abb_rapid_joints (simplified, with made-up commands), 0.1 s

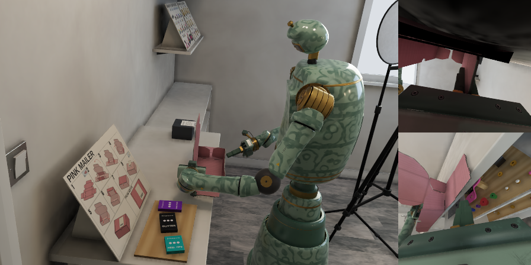R joints -18 36 -30 116 -39 -15 114, 359 -157 793, 82 43 -37, 6 -71 -70, 0. L joints 27 22 -17 69 133 -93 114, 488 128 850, 8 -98 -20, 100 9 -1, 2. Torso joints 336. Base. Camera 269 1468 1551, 14 -92 -37, -98 -18 7
T_ROB_R: MoveAbsJ [-18.3,36.5,-29.9,115.9,-38.9,-15.5,114.4], v10, fine, tool0;
T_ROB_R: g_MoveTo 0.0;
T_ROB_L: MoveAbsJ [26.7,21.9,-16.7,68.6,133.0,-92.9,114.2], v10, fine, tool0;
T_ROB_L: g_MoveTo 2.5;
Set_torso [336.2];
Set_base [0.0,0.0,0.0];

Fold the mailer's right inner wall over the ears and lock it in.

T_ROB_R: MoveAbsJ [-20.5,33.4,-26.7,114.3,-42.2,-11.6,114.2], v150, fine, tool0;
T_ROB_R: g_MoveTo 0.2;
T_ROB_L: MoveAbsJ [26.8,21.8,-16.7,68.1,133.2,-93.2,113.9], v30, fine, tool0;
T_ROB_L: g_MoveTo 0.0;
Set_base [-0.1,0.0,0.0];
